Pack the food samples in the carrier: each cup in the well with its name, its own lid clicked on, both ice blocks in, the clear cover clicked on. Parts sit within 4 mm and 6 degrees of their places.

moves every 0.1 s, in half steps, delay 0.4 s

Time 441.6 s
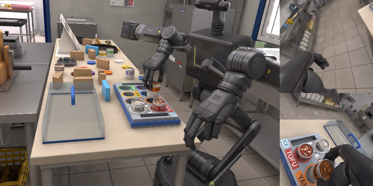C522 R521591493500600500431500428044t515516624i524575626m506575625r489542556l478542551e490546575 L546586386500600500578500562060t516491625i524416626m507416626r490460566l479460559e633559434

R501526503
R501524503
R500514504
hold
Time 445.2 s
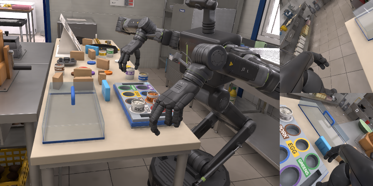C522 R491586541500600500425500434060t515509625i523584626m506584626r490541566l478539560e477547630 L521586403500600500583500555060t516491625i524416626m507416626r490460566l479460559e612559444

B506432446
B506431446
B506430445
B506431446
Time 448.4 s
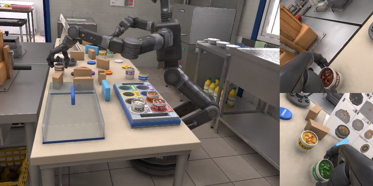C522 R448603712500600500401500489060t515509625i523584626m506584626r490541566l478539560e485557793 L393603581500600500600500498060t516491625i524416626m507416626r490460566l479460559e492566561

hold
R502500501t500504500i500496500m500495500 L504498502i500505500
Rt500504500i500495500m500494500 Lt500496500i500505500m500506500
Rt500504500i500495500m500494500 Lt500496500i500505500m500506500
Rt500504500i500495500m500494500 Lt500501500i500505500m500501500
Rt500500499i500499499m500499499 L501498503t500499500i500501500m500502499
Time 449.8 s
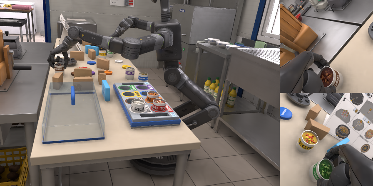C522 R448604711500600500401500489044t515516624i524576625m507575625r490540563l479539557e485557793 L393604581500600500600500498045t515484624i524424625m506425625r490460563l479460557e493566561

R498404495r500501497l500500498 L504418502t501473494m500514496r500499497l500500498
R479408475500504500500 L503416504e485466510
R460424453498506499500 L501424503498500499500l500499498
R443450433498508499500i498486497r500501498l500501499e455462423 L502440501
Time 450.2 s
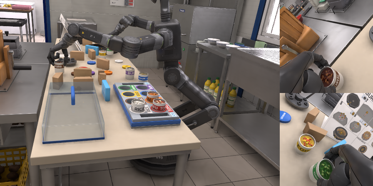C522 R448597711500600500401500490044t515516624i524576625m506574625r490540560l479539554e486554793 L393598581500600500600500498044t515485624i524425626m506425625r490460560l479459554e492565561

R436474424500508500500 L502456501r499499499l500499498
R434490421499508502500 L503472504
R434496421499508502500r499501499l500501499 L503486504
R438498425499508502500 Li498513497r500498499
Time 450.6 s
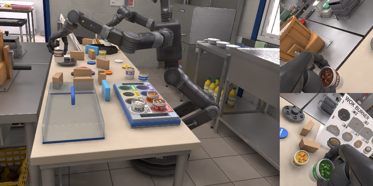C522 R442580704501600499400501492044t515516624i524575625m506574625r490541558l479540552e482545786 L393582581500600500600500498044t515485624i524425626m506425626r491459557l478459552e490559563

R443498433499506502500
R453498447499504502500
R467500464499504502500
R483500482
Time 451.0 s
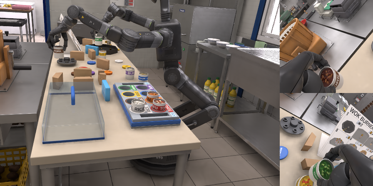C522 R428578687501600499400501498044t515516624i523575625m506574625r490542556l478541551e472541768 L393578581501600499600499498044t515485624i524425626m506425626r490458556l478458551e489556564

R496498495
hold
hold
B500502503
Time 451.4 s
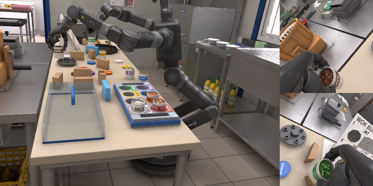C522 R419578677501600499400501501044t515516624i523575625m506574625r490543556l478541551e468541753 L393578581501600499600499498044t515485624i524425625m506425626r490457556l478458550e489556564

B498509511
B495518524
B493526536
B491534547
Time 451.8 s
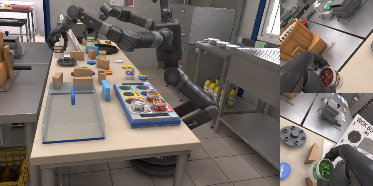C522 R418578677501600499400501501044t515516624i523575625m506574625r490543556l478541551e468541752 L393578581500600499600499498044t515485624i524425625m506425626r490457556l478458550e489556564

B488541556
B486547563
B485551569
L504496502 B484554574
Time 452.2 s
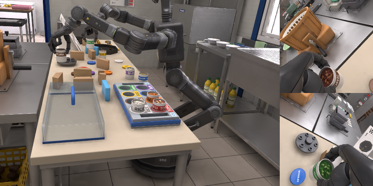C522 R421578656501600499400501493044t515516624i523575625m506574625r490543556l478541551e465541739 L404578559501600499600499506044t515485624i524425625m506425626r490457556l478458550e499556552

B483555576
B483555576
B484552571
B485549567
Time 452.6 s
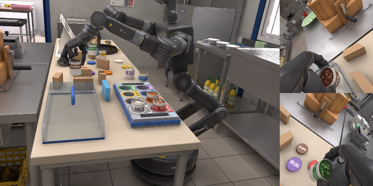C522 R435578608501600499404501473044t515516624i523575625m506574625r490543556l478541551e462541700 L437578509501600500597499526044t515485624i524425625m506425626r490457556l478458550e530556523

B487545561
B489538552
B492530542
B494522531
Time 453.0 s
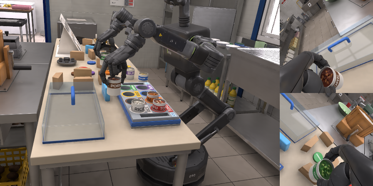C522 R462578558501600500412501452044t515516624i523575625m506574625r490543556l478541551e467541654 L487579462501600500588499547044t515485624i524425625m506425626r490457556l478458550e574556497

B497514519
hold
hold
hold
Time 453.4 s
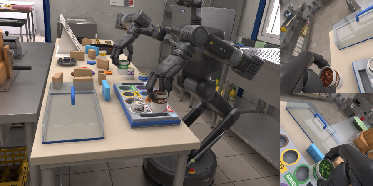C522 R486578529501600500420501440044t515516624i523575625m506574625r490543556l478541551e477541622 L525578438500600500580500560044t515485624i524425625m506425626r490457556l478458550e608556484

hold
hold
R505518503 L504496502
R502542505501500503500
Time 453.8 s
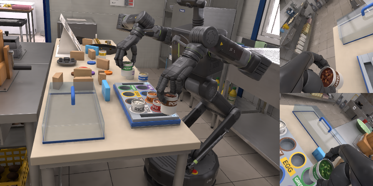C522 R489579525501600500422501438044t515516624i523575625m506574625r490543556l478541551e480541615 L530578435501600500579499561044t515485624i524425625m506425626r490457556l478458550e615556482

R499550506
R500540504
R503520504 L501496503
R503506504
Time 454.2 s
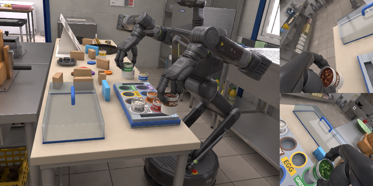C522 R490581525501600500422500438044t515516624i523575625m506574625r490543556l478541551e480542615 L530578435501600500579500562044t515485624i524425625m506425626r490457556l478458550e615556482

hold
hold
hold
R497508505
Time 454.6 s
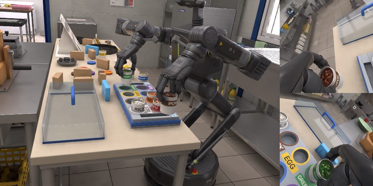C522 R490589525500600500422500438044t515516624i523575625m506574625r490543556l478541551e479547615 L530578435501600500579499561044t515485624i524425625m506425626r490457556l478458550e615556482

R494520506
R494528506
R498528504
R501530503e499512497
R501528503
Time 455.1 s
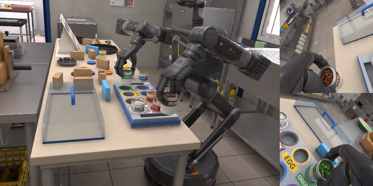C522 R489589526500600500422500438044t515516624i523575625m506574625r490543556l478541551e479547615 L530578435501600500579499562044t515485624i524425625m506425626r490457556l478458550e615556482

R500526504
R500524504
R501516503
hold
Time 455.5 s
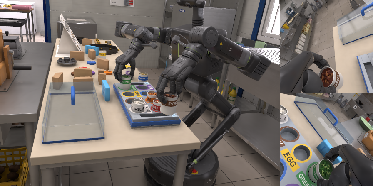C522 R489596526500600500422500438044t515516624i523575625m506574625r490543556l478541551e478551616 L530578435501600500579499561044t515485624i524425625m506425626r490457556l478458550e615557482

hold
hold
R501498503t501514498i499493499m500493498 L488496526500504500500
Rt500501500i500499500m500499500 L473496549500506500500
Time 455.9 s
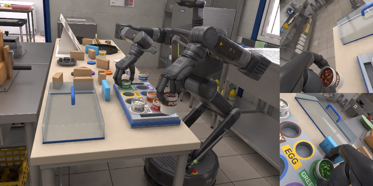C522 R489602526500600500422500438044t515516624i523575625m506574625r490543556l478541551e478553616 L530578435501600500579499561044t515485624i524425625m506425626r490457556l478458550e615557482

Rt500499500i500501500m500501500 L460496574500510500500
R500494504t500499500i500502500m500502500 L453494586500510500500
R499472506t500499500i500502500m500502500 L448494597500512500500e478498502
R497448514500498500500t500498500i500503500m500503500 L445496597500512500500e471496503
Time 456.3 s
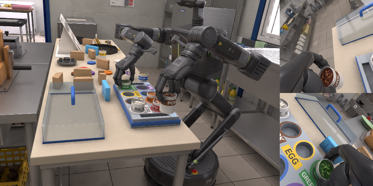C522 R489602526500600500422500438045t515515624i523576625m506574625r490543556l478541551e478553616 L528578438501600500580499560044t515485624i524425625m506425626r490457556l478458550e615557482

R490434540500494500500t500494500i500507500m500508500r500500503l500499503 L447496598500512500500e464496503
R481438569500492500500t500495500i500506500r500499503 L447496598500514500500e457500504
R470454593500490500500t500498500r500498507l501498506 L445498597500514500500e456500506
R468476605500488500500r500499504l501499504 L446504596502512501500e453500506
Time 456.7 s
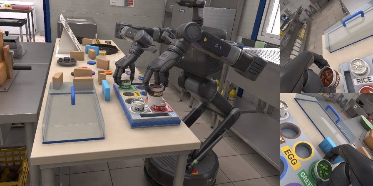C522 R488598526500600500422500438049t515513625i524578625m506577626r490543556l478541551e478552616 L518578456501600500584500554044t515485624i524425625m506425626r490457556l478458550e612557482

R467490612500488500500 L453518586502512501500
R467496612501488498500r500500502l500500502 L462534570500510500500
R467496612501488498500e491512622 L478542540499508502500
R467496612500488500500r500500502l500500502e501510628 L493542517
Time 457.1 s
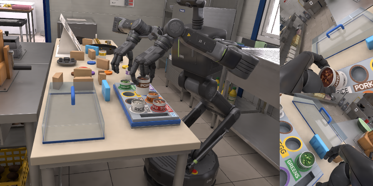C522 R484588541500600500426500433061t515509625i524584625m506584626r490541561l478539555e473547629 L507579476501600500589500546044t515485624i524425625m506425626r490457556l478458550e604556483

R467496612500488500500r500500502e511512631 L503524504
R467496612501488498500l501500501
R466496613501488498500 L502498501
R467498612500488500500r500499501
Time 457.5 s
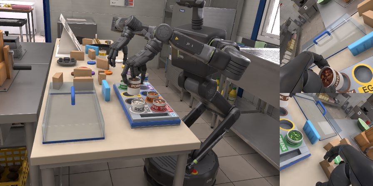C522 R476587564500600500432500427060t515509625i524584625m506584626r490541564l478539558e468549654 L500586487500600500592500540044t515485624i524425625m506425626r490457556l478458550e597559484

R468498610502488501500
R466498609502490501500
R466496609500490500500
R468496610501488498500
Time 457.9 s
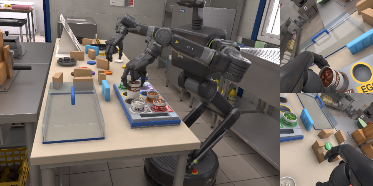C522 R469587588500600499439499421060t515509625i524584625m506584626r490541565l479539559e473553682 L500589488500600500592500540044t515485624i524425625m506425626r490457556l478458550e598561484

R468496610501488498500
R466496609500488500500
R465496611502488501500
R468498610502488501500
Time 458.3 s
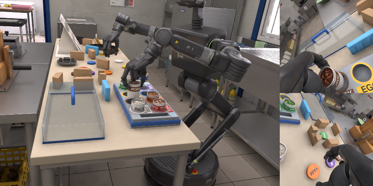C522 R462587611500600499445499416060t515509625i524584625m506584626r490540566l479539559e485557705 L500589488500600500592500540044t515485624i524425625m506425626r490457556l478458550e598561484

R468498610500488500500 Lm500513497
R468496610500488500500e545514531
R468496610502488501500
R466496609502488501500
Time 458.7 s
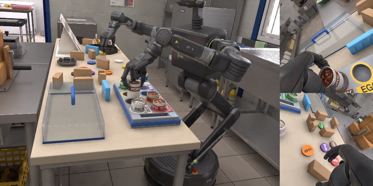C522 R454586634500600500453500412060t515509625i524584625m506584626r490540566l479539559e500559720 L500589488500600500592500540044t515485624i524425625m506425626r490457556l478458550e598561484

R468496610502488501500
R468496610500488500500
R471496605500488500500
R472496598503490499500
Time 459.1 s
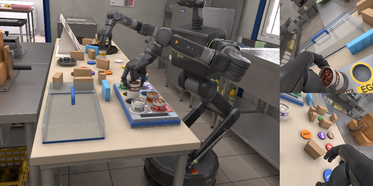C522 R447586657500600499460499408060t515509625i524584625m506584626r490540566l479539559e510561727 L500589488500600500592500540045t515485624i524425625m507425626r490457556l478458550e598561484

R478496579502492501500
R484496555502494501500
R494496528502496501500 L503496499
hold
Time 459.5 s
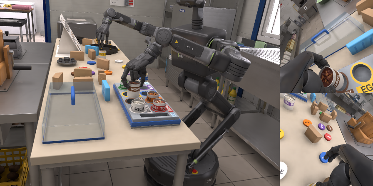C522 R440586679500600499468499405060t515509625i524584625m506584626r490540566l479539559e513562728 L500589488500600500592500540045t515485624i524425625m507425626r490457556l478458550e598561484

hold
hold
hold
hold
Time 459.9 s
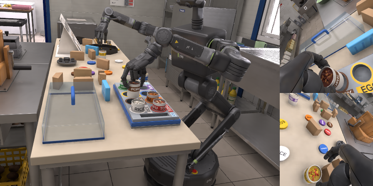C522 R437586689500600499472499404060t515509625i524584625m506584626r490540566l479539559e512561728 L500589488500600500592500540045t515485624i524425625m507425626r490457556l478458550e598561484

L504498497
R504496497
hold
R503496499
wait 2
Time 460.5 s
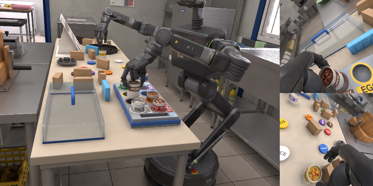C522 R437586689500600500472500404060t515509625i524584625m506584626r490540566l479539559e512561728 L500589488500600500592500540045t515485624i524425625m507425626r490457556l478458550e598561484

L503510499
L503522499
L503530499
L503528499
L504528500
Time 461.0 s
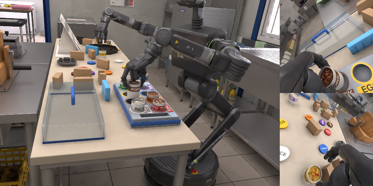C522 R437586689500600500472500404060t515509625i524584625m506584626r490540566l479539559e512561727 L500589488500600500592500540045t515485624i524425625m507425626r490457556l478458550e598561484

L504528500
L503526499
L503524499
L503516499t503473494
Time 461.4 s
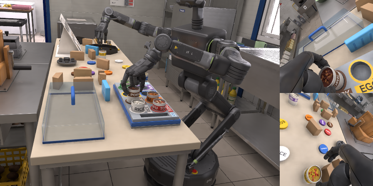C522 R437586689500600500472500404060t515509625i524584625m506584626r490540566l479539559e512561727 L500595488500600500592500540045t515485624i524425625m507425626r490457556l478458550e599564484

L503504499
hold
hold
L503498499t501486498i499507499m500507498
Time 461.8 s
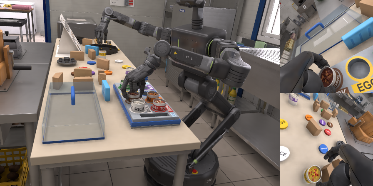C522 R437586689500600500472500404060t515509625i524584625m506584626r490540566l479539559e512561727 L500601488500600500592500540045t515485624i524425625m507425626r490457556l478458550e600567484

L503500499t499500500i500501500m500501500
Lt500501500i500499500m500499500
L502496501t500501500i500498500m500498500
L503476504t500501500i500498500m500497500
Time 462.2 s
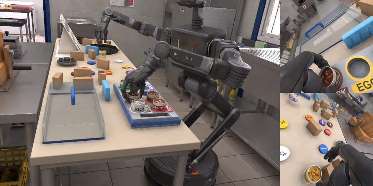C522 R437586689500600500472500404060t515509625i524584625m506584626r490540566l479539559e512561727 L500601488500600500592500540045t515485624i524425625m507425626r490457556l478458550e600567484

L501452510500502500500t500502500i500497500m500497500e493474501
L501436532t500506500i500493500m500492500r500502504l500502503e486466501
L497436560500504500500t500504500m500494499l500501503
L494456586500506500500t500502500r500502507l501502506
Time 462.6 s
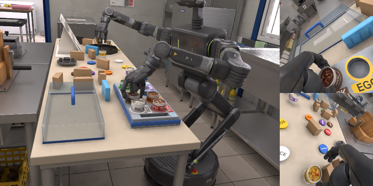C522 R437586689500600500472500404060t515509625i524584625m506584626r490540566l479539559e512561727 L500601488500600500592500540049t515487625i524423626m507423626r490457556l478458550e600567484

L494472599l501501503
L496488605501504498500t500499500r500500504l500500502
L495492606501506498500r500500502l500500502e453488515
L494496608500506500500r500500502e446488521
